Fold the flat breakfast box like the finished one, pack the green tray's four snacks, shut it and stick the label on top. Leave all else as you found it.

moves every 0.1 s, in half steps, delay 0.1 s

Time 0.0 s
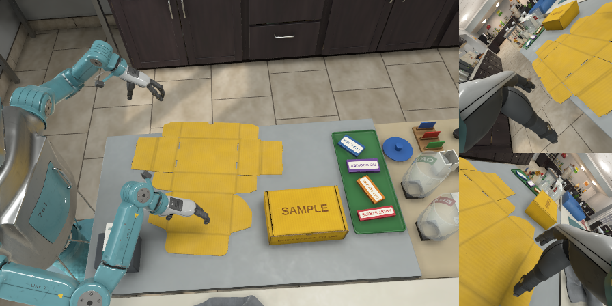C558 R453772360500600500600500495096t515488623i521606624m504606625e401743295 L410759473500600500400500505096t515512623i521394624m504394625e334757492

hold
R500494500e496504505 L500494500
R500480500e486506514 L498480499e497480501
R498462499e477496521 L497464501e494462504
R497450501501500498500e474484524 L497452501501500498500e493448506
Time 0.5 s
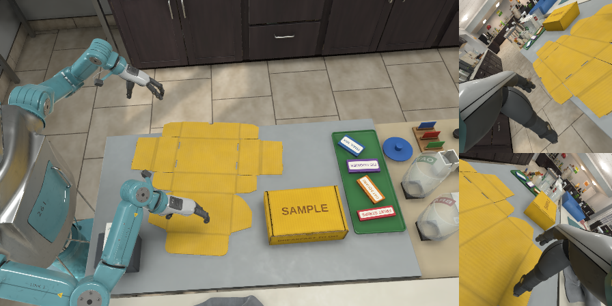C558 R453768360500600500600500495096t515488623i521606624m504606625e399744298 L410755473500600500400500505096t515512623i521394624m504394625e334753492

R498442499e477478527 L500444500e499442508
R500448500e480474524 L500448500e499446508
R500458500e481472521 L500456500e498452506
R500462500e482472519 L500462500e497454503
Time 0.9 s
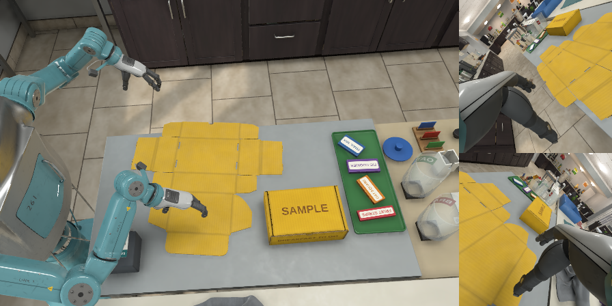C558 R453757360501600500600499495096t515488623i521606624m504606625e394738303 L410744473501600500400501505096t515512623i521394624m504394625e333742494

R500464500e480472518 L502462501e497456503
R502464501e479472522 L502462501e497454503
R502470501e476476523 L501468498e494456500
R500482500499500502500e478486524 L501482498499500502500e492468499
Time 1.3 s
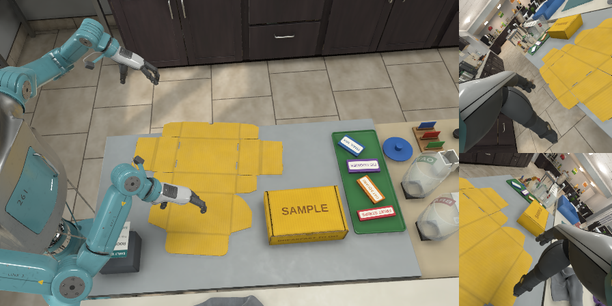C558 R453749360501600500600499495096t515488623i521606624m504606625e390733307 L410736473501600500400501505096t515512623i521394624m504394625e332732494

R500496500e485500518
Re495506509
hold
hold
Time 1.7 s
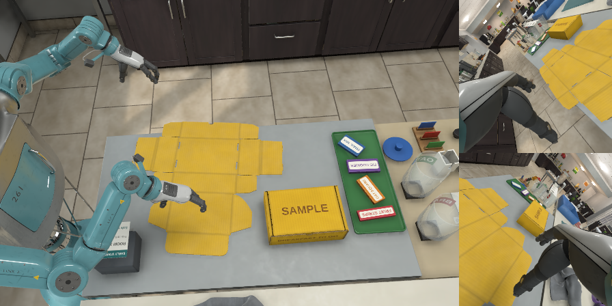C558 R453749360499600500600501495096t515488623i521606624m504606625e388733309 L410736473500600500400500505096t515512623i521394624m504394625e332730494

hold
hold
R500500500 L506502500498502499500
L520508497493504495500
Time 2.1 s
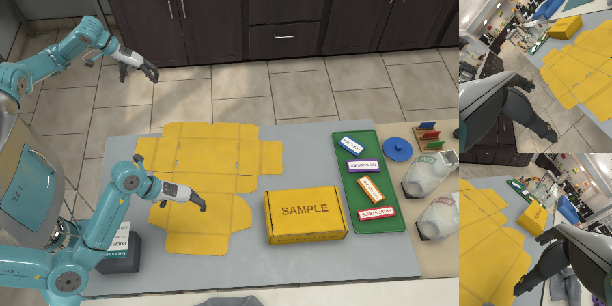C558 R453749360500600500600500495096t515488623i521606624m504606625e388733309 L410736473500600499400500505096t515512623i521394624m504394625e332730494

L541518492486508491500e515526482
L563530486482512487500e529540470
L584540476477516483500e539548459
L603550465474518477500e549550450
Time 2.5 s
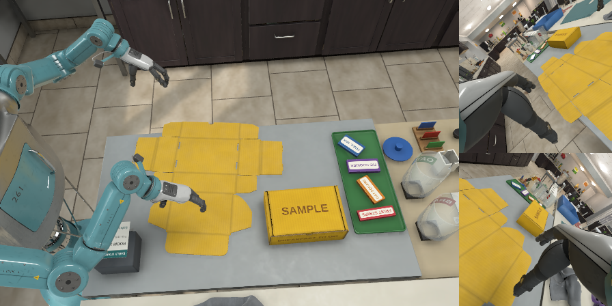C558 R453749360500600500600500495096t515488623i521606624m504606625e388733309 L423741470508599487401510513096t515512623i521394624m504394625e337737489

L621556448475520471500e561552442
L633558427478520468500e573548432
L639556405483520466500
L639550384489520466500
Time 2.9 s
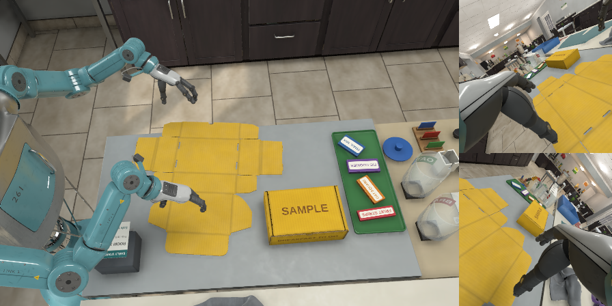C558 R453749360500600500600500495096t515488623i521606624m504606625e388733309 L447752458522593470407529522096t515512623i521394624m504394625e348745480

L631542370498520467500e587516418
L621530364504518467500e584504421
L603520366508516469500e574496425
L581510377509512471500e562490434
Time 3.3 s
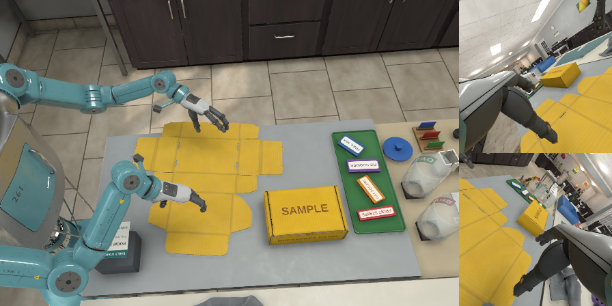C558 R453749360500600500600500495096t515488623i521606624m504606625e388733309 L476760428539585465422551536096t515512623i521394624m504394625e370748459

L562502400511510476500e549486446
L543498427509508482500e535488460
L523498455507504488500e520492476
L510500480e508498490
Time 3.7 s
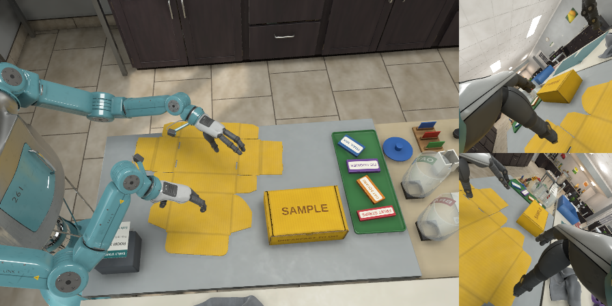C558 R453749360500600500600500495096t515488623i521606624m504606625e388733309 L486760412548582468431558544096t515512623i521394624m504394625e378746452

L501500496
hold
hold
hold
R504504500503494497500
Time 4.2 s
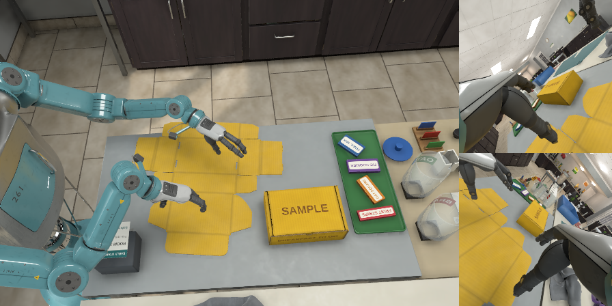C558 R453749360500600500600500495096t515488623i521606624m504606625e388733309 L487760411549581469432558544096t515512623i521394624m504394625e378745450

R514512497508488495500e486520492
R523520490514480492500e475534488
R531524482518474486500e464544482
R537526465522474476500e452552475
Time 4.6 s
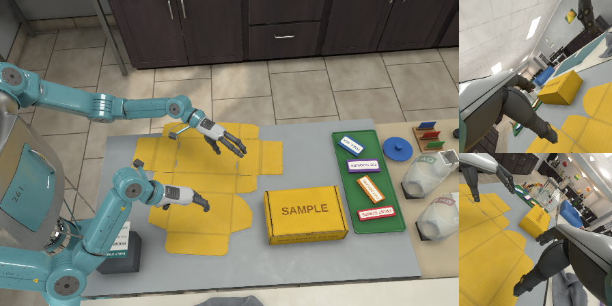C558 R456751360503600506600497503096t515488623i521606624m504606625e385736308 L487760411549581468432558544096t515512623i521394624m504394625e378745450

R542526446519478467500e442556472
R543526422514484458500e437556469
R540522402507492453500e432554470
R533520386499500452500e432546472
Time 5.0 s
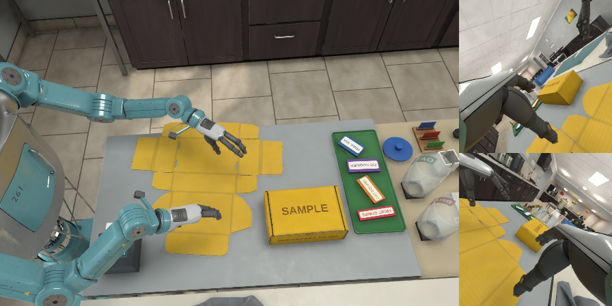C558 R466757347526594521594470518096t515488623i521606624m504606625e371750300 L487760411549581468432558544096t515512623i521394624m504394625e378745450

R522516382493506457500e436538476
R511512393490508464500e445528481
R504508416489508472500e460520487
R501504447491506484500e475512493
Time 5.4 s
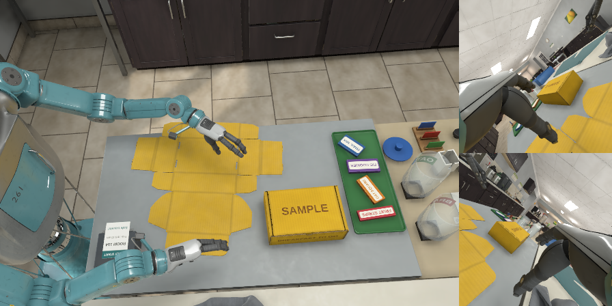C558 R471760324552584516582446517096t515488623i521606624m504606625e359756296 L487760411549581468432558544096t515512623i521394624m504394625e378745450

R500502477497504492500
hold
hold
hold
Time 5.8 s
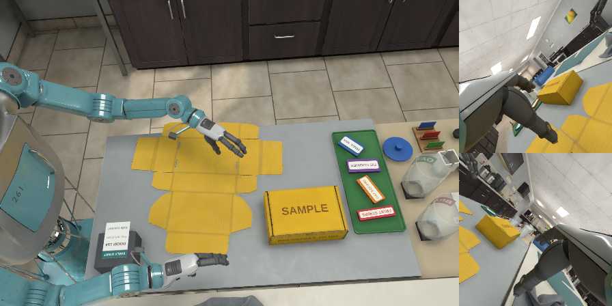C558 R472760319557581513579441517096t515488623i521606624m504606625e358757295 L487760411549581468432558544096t515512623i521394624m504394625e378745450

hold
B499501500
B496506498
B491514496
B485522495
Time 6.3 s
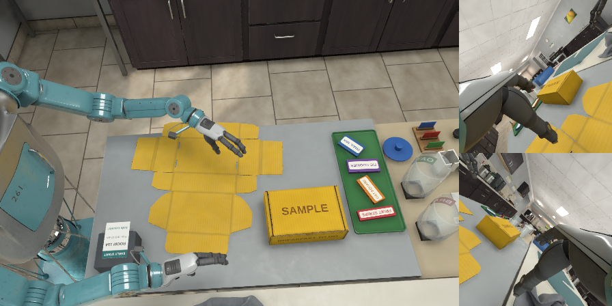C558 R470760319557581512579442517096t515488623i521606624m504606625e357757296 L486760412549581468432558544096t515512623i521394624m504394625e378745451

B480529493
B476535491
B473541490
B469546489
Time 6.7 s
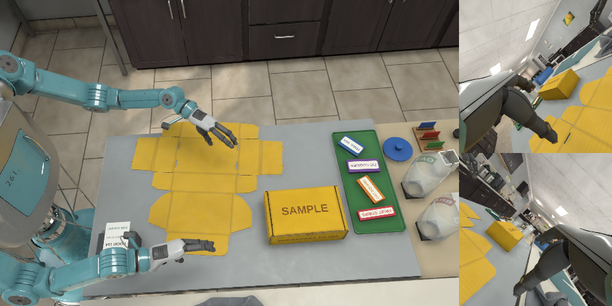C558 R459760332557581511580442514096t515488623i521606624m504606625e345757312 L477760424548581467433558546096t515512623i521394624m504394625e370745467

B466550488
B464553487
B463556486
B463557485
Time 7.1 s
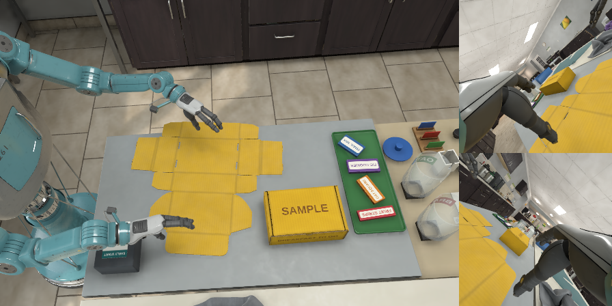C558 R445760348558581509580442512096t515488623i521606624m504606625e332757329 L466760439547581465435558548096t515512623i521394624m504394625e362745482

B462557485
B462556486
B464554487
B466552487
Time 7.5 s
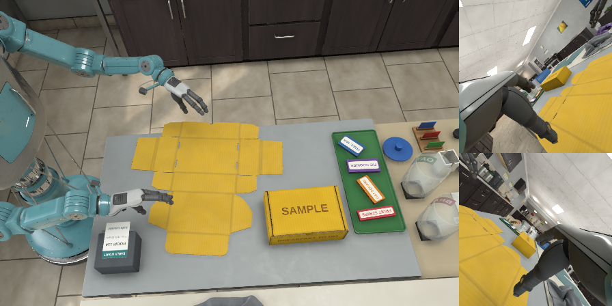C558 R427760370558581506581441508096t515488623i521606624m504606625e311757360 L452760460545581463437558551096t515512623i521394624m504394625e349745512

B468548488
B471543489
B475537491
B479531492
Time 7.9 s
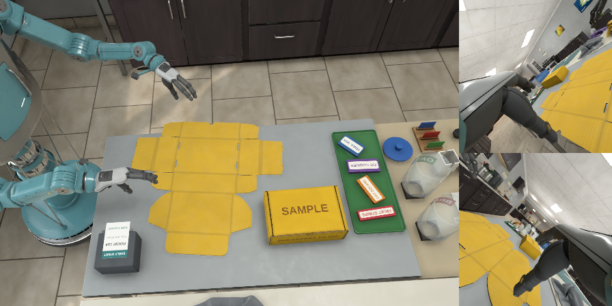C558 R415760387558581504581441505096t515488623i521606624m504606625e299757380 L443760476544581461439558553096t515512623i521394624m504394625e342745530

B484524494
B488517496
B493510498
B498504498
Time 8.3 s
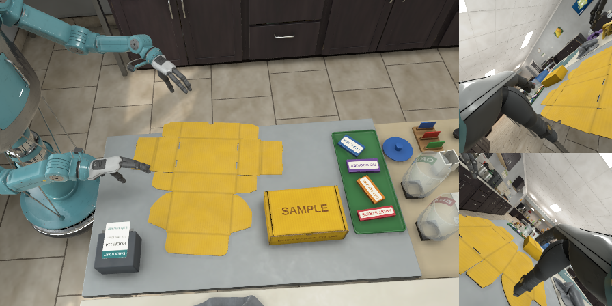C558 R410760393558581503581442504096t515488623i521606624m504606625e295757388 L440760482543581461440558554096t515512623i521394624m504394625e340745538

B501504496
B503508492
B504514488
B505519484
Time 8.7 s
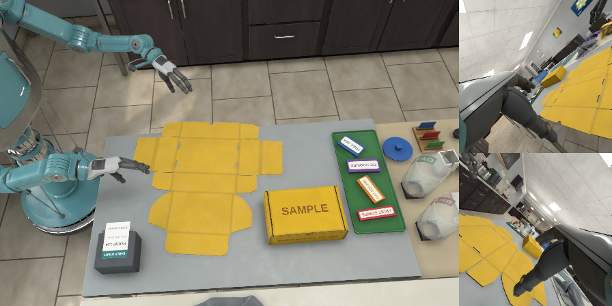C558 R410760393558581502581442502096t515488623i521606624m504606625e294757390 L441760481543581460441558555096t515512623i521394624m504394625e341745539

B506524479
B508529474
B509534470
B511538466
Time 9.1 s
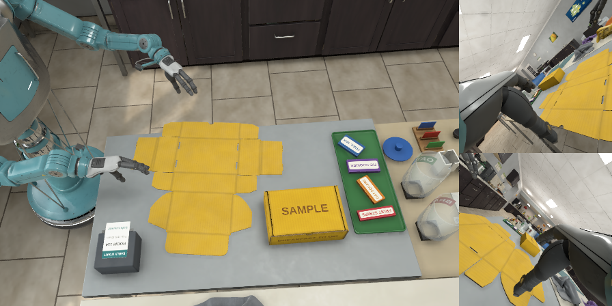C558 R410760393558581498581441496096t515488623i521606624m504606625e294757400 L448760478539581457445558560096t515512623i521394624m504394625e354745544

B512542462
B514546459
B515550456
B516553453
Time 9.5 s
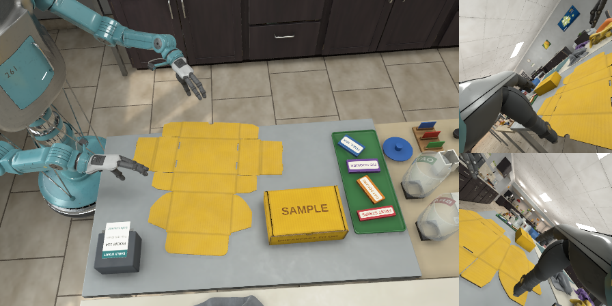C558 R409760393558581490580441486096t515488623i521606624m504606625e295757415 L458760473534581452453558566096t515512623i521394624m504394625e373745550

B517556449
B518559447
B519561445
B520563443
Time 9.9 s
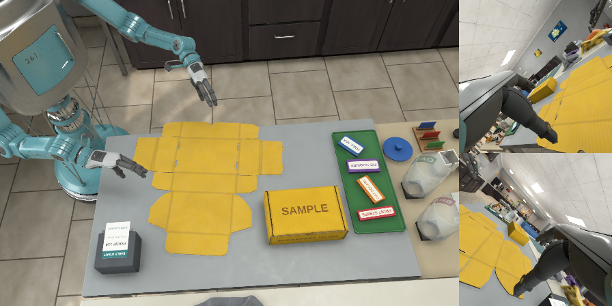C558 R409760394555581481577441473096t515488623i521606624m504606625e300757433 L470760465526581448464558573096t515512623i521394624m504394625e398745554

B521566440
B522568439
B522569438
B522569437
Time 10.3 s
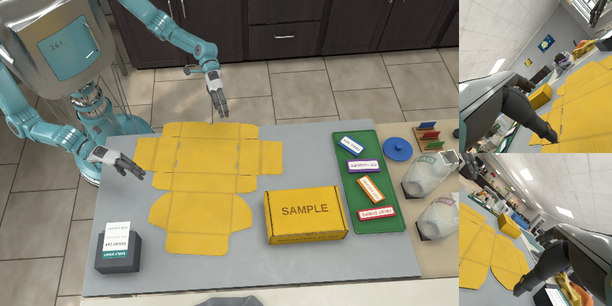C558 R408760394552581472571441461096t515488623i521606624m504606625e306757448 L480760454517581444477558578096t515512623i521394624m504394625e420745555

B522569437
B523570437
B523570437
B522569437
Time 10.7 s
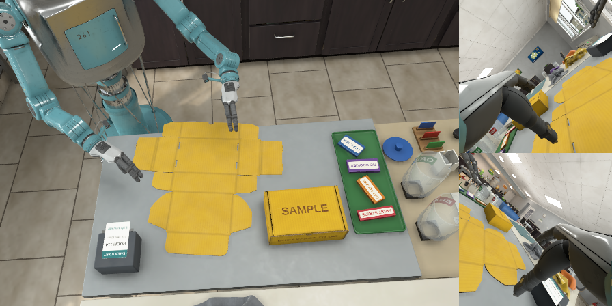C558 R408760394544581462561441447096t515488623i521606624m504606625e321757471 L491760437504581442494558581096t515512623i521394624m504394625e458745547

B521568438
B521567440
B521566441
B520564443
